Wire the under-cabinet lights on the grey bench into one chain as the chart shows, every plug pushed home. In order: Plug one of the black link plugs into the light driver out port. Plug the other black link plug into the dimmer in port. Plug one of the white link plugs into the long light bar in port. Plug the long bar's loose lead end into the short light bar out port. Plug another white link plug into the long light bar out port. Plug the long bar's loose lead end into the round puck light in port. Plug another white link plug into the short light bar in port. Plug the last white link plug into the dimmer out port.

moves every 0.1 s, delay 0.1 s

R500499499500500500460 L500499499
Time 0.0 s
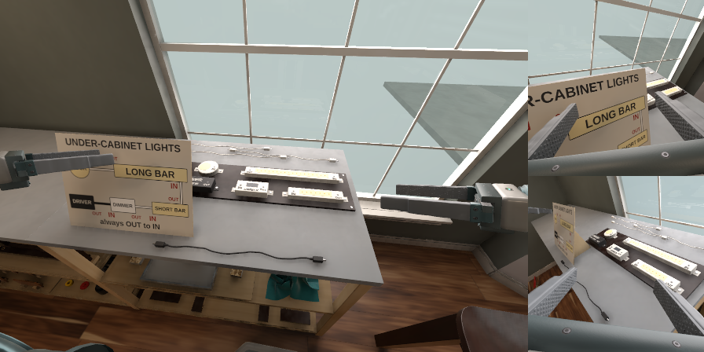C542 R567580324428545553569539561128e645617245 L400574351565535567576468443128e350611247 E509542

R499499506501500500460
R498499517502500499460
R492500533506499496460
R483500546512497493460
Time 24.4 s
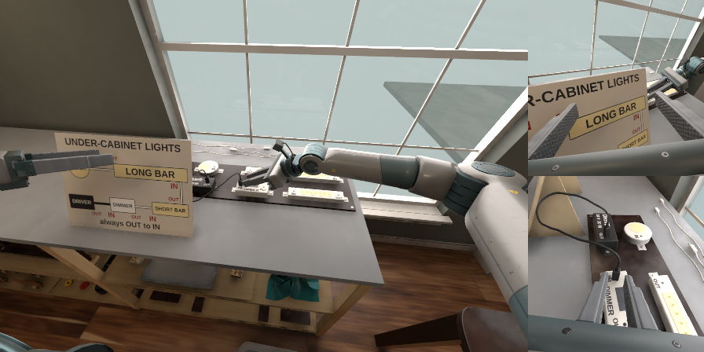C542 R485623380426560530538500593026e608573320 L401575351566535567575468443128e351611246 E509542

R569470468493499492500
R576474465491498489500
R579478463489498488500
R581481462489498487500
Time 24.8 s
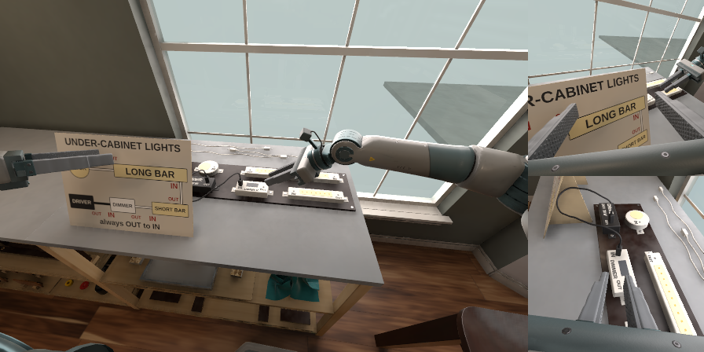C542 R506614371431568526538503593026e624562311 L401574351566535567575468443128e351611247 E509542

R582484461488498487500e542471461 Le500499502
R583486461489497487500
R584488460488497486500
R584489461488497486500
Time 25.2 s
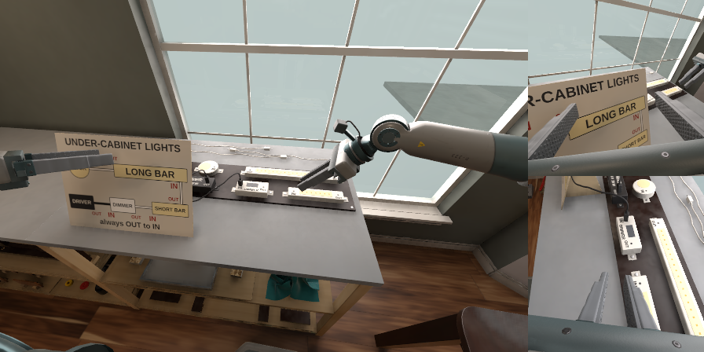C542 R535609358442580515537509593026e641552296 L400574351566535567575468443128e351612247 E509542

R584490461488498486500
R584491461488498487500e528484459
R585492460489498487500e526484458
R585492460489498487500
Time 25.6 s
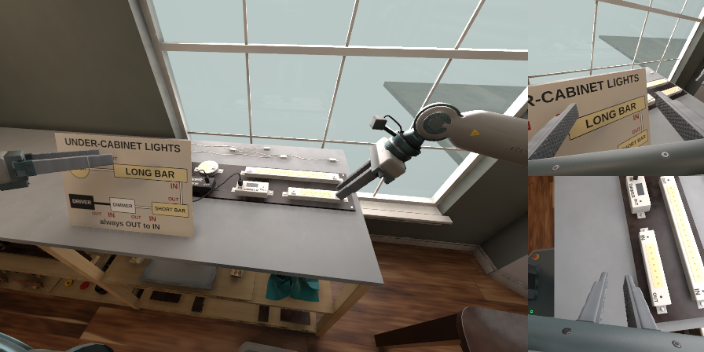C542 R560606347454589504537515592026e650547283 L400575351566535567575468443128e351612247 E509542

R584492461489498487500
R580493463490498489500
R573494467492498491500
R561495472495499494500
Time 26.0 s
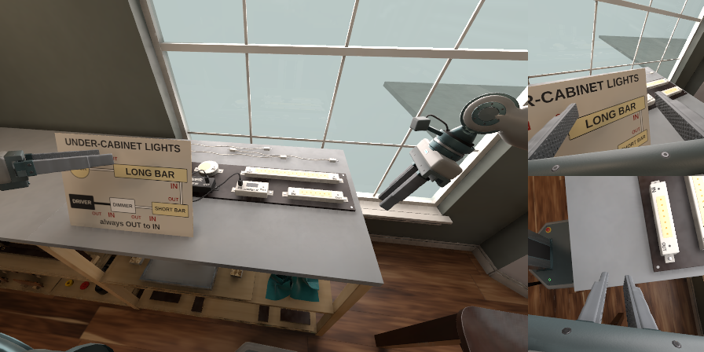C542 R585604336465593494537520591026e657545270 L400575351566535567575468443128e350612247 E509542

R549496478
R532498486
R517499492
hold
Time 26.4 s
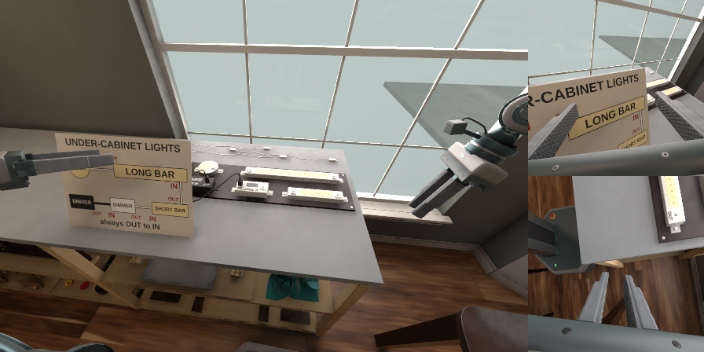C542 R597603331467594492537521591026e660545262 L400574351566535567576468443128e350612247 E509542

hold
hold
hold
B501501503
B503504511
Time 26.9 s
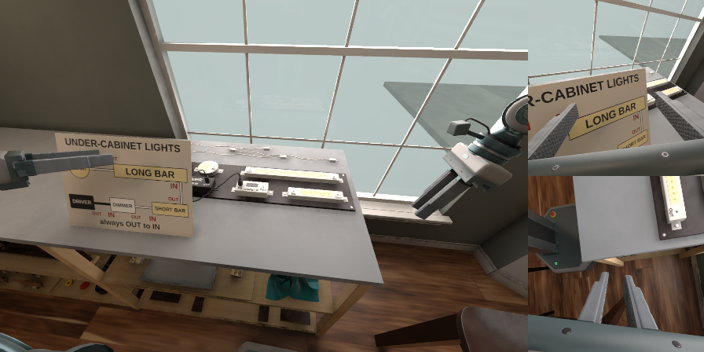C542 R598603330468594492537521590026e660546261 L400574351565535567576468443128e350612247 E509542

B506509524
B510514537
B513519549
B515523559
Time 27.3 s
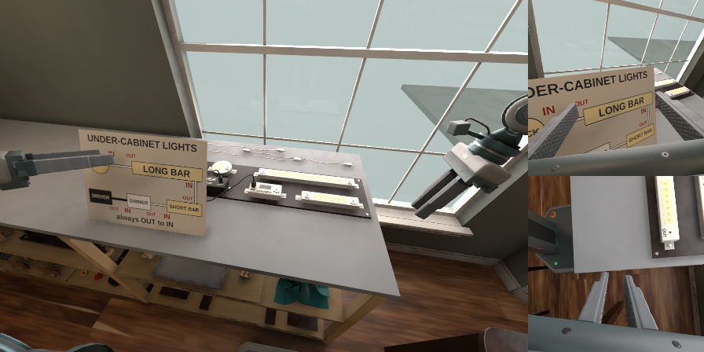C542 R597603331467594492537521590026e660546262 L400574351565535567576468443128e350612247 E509542

B517526567
B518528573
B519530578
B519531580
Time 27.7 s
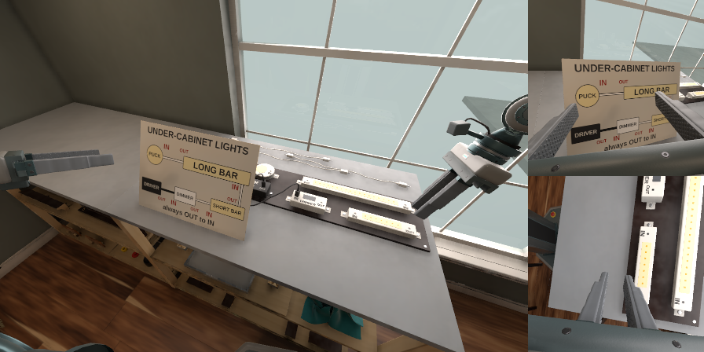C542 R598603330467594492537521590026e662546255 L400574351565535567576468443128e352612250 E509542

B519531580
B519530577
B518528573
R501499498500500500500 B516525565
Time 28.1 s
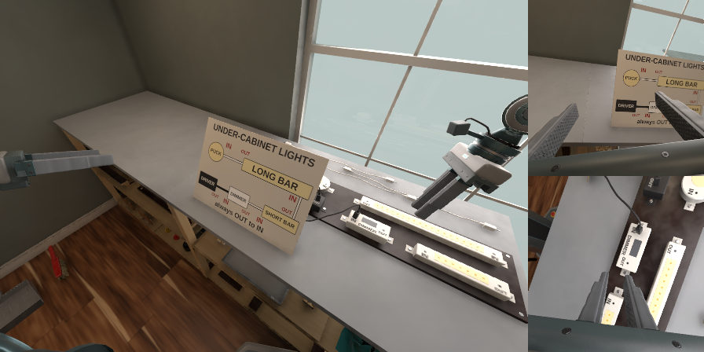C542 R598603330468594492537521590026e661545261 L400575351566535567575468443128e351612247 E509542

B514521556
B511517546
B508512534
B505508521
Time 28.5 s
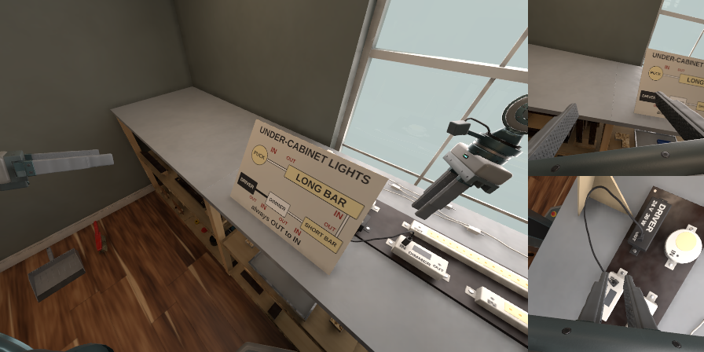C542 R598603330468594491537521590026e661545261 L401575351566535567575468443128e351612246 E509542

B503503509
hold
hold
hold
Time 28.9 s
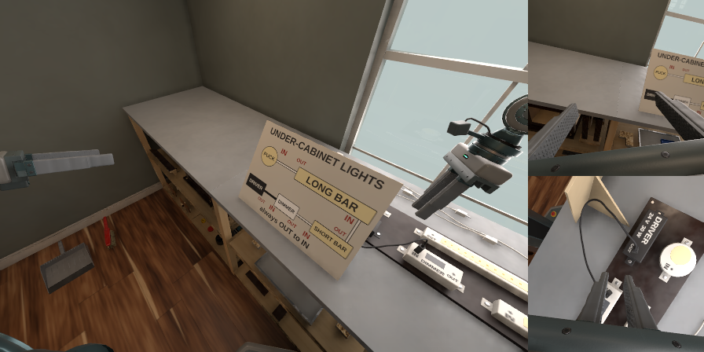C542 R598603330468594491537521590026e660545261 L401574351566535567575468443128e350612247 E509542

R499499500
hold
hold
hold
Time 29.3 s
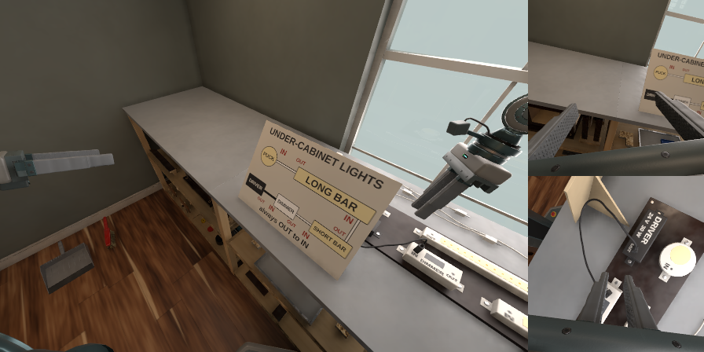C542 R598603330468594491537521590026e660546262 L400575351566535567576468443128e350612247 E509542

hold
E491500
E468499
E436498
E402497
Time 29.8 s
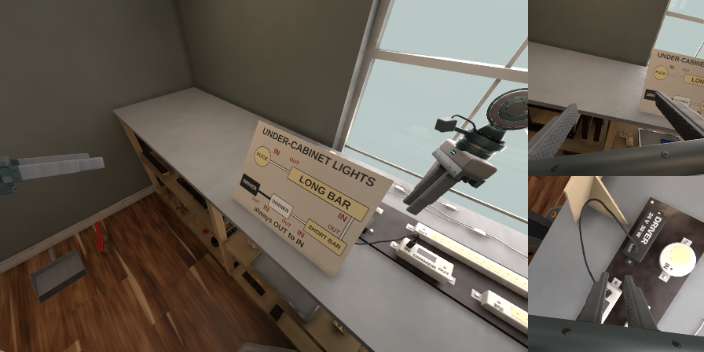C542 R587603340469594488528521594026e656546278 L389575340558535573581468451128e349612232 E503542

E374497
E359497
E357496
E370496
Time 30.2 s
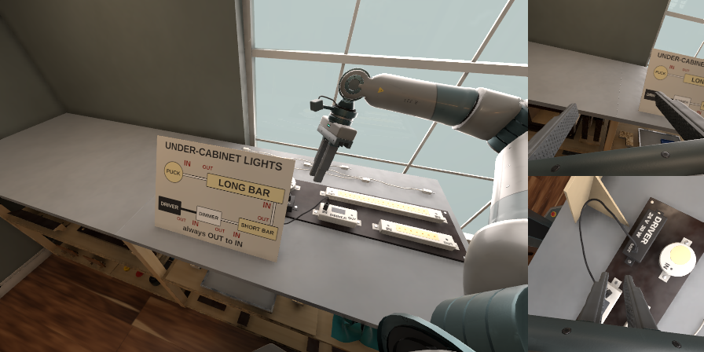C542 R528604367477594475482521596026e618546344 L351575278519535592595468493128e365612163 E476542

E395497
E431498
hold
hold
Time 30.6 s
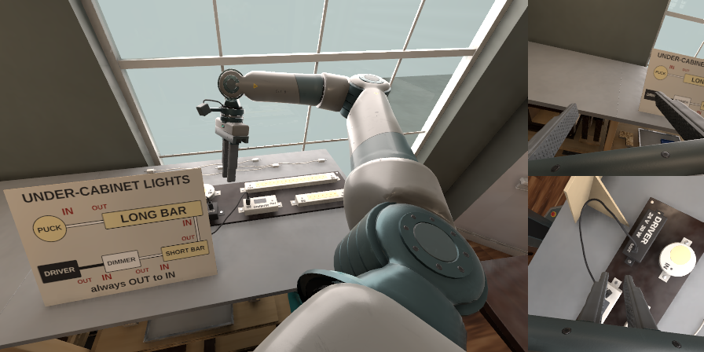C541 R469604367490594468444521580026e560546382 L345575212479535591589468533128e405612114 E452541

hold
hold
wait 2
R504500512501501500500
R507502527503503499500
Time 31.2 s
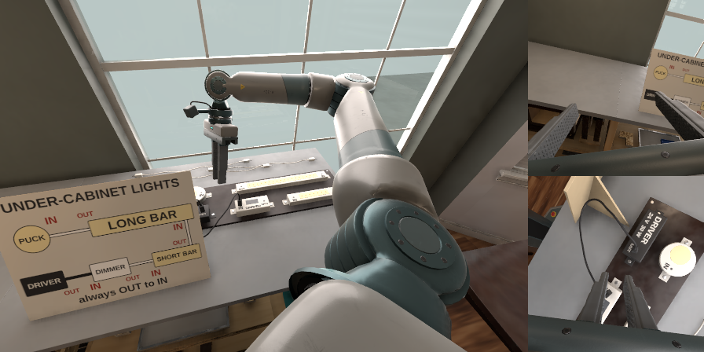C541 R465604366491594468442521578026e556546384 L345575207476535591588468535128e409612111 E450541

R512504547508507496500
R517507563514512492500
R523511576518516487500
R527515584521518482500e486492502
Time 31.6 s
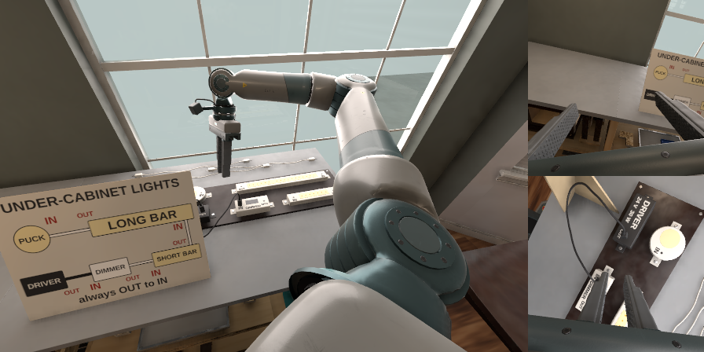C541 R468606380493597477449517584026e556546384 L345575207476535591588468535128e409612111 E450541

R530518586521518476500
R533521584521516471500
R535525578520512466500
R536528571519509462500
